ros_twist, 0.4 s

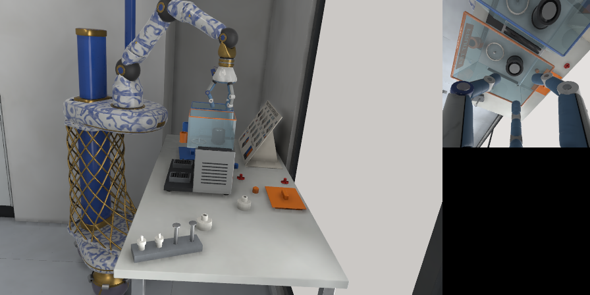R 580 -49 1072, 1 -1 -100, 88 48 0, 61, tips 0 -39 147, 33 19 146, -33 19 147. Base. Camera 1162 -1249 1349, -41 86 -32, 89 45 9

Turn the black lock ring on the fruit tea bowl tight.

twist: {linear: {x: 0.068, y: 0.035, z: 0.050}, angular: {x: 0.36, y: -0.60, z: 0.02}}
gripper: {position: 0.110}
thumb: {thumb_x: 0.000, thumb_y: -0.056, thumb_z: 0.000}
index: {index_x: 0.048, index_y: 0.027, index_z: 0.000}
middle: {middle_x: -0.049, middle_y: 0.028, middle_z: 0.000}
cmd_vel: {linear: {x: 0.000, y: 0.000}, angular: {z: 0.000}}
